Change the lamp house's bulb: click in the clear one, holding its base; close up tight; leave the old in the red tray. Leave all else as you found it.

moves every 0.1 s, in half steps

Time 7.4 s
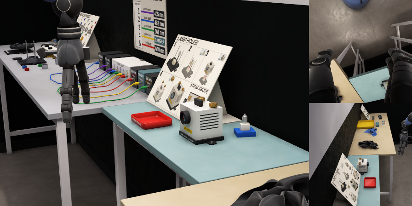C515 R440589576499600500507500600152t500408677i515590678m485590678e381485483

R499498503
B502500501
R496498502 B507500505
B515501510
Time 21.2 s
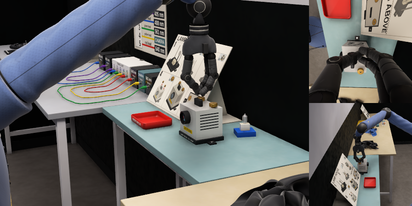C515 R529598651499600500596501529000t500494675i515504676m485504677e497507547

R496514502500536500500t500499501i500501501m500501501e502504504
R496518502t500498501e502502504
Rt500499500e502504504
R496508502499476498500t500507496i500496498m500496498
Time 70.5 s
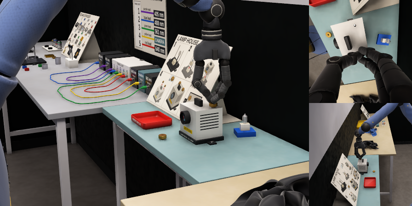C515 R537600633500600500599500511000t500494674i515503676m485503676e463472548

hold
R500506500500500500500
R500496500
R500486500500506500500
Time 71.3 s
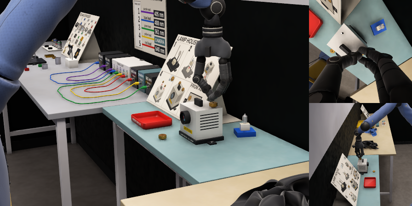C515 R538598633500600500590501457000t500494674i515503677m485503676e468475544

R497500504500608500500
R497498504500610500500
R500496504500610500500t500512494i500490495m500491495
R501498502500608500500t500506497i500495498m500496498e558552482
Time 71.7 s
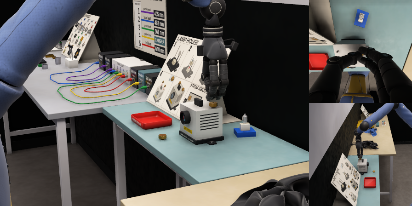C515 R538598633500600501521501402000t500494674i515503677m485503676e477482538

R499500503500604500500t500500499i500501500m500501500
R500500500500604500500t500497501i500502501m500502501
R498498501498604501500
R498498501498598501500e521526503
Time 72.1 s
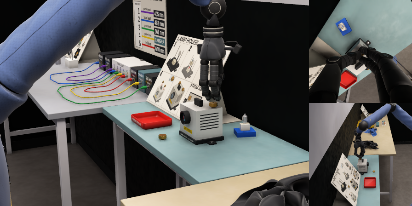C515 R538598633500600500447500415000t500492675i515505677m485505677e487491534

R498498501500590500500
R498498501500586500500
R499498498500592500500e525528497
R499498498500598500500t500501500
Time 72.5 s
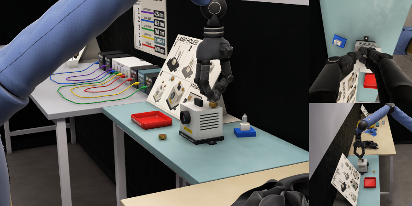C515 R539598633500600500406500467000t500491675i515505678m485505677e491496533

R497498499500600500500
R497500499500600500500m500499500e523532497
R497500499500600500500i500499500
R496496500500600500500
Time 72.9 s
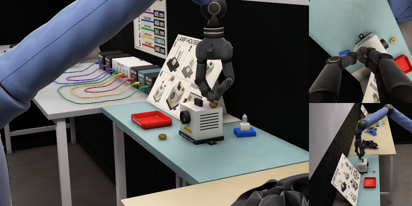C515 R539598632500600500409500541000t500492675i515505678m485505678e496502531

R496498500500598500500e519526497
R496498500501594502500e511516499
R496498500500590500500e507512501
R496498500500586500500e504506503
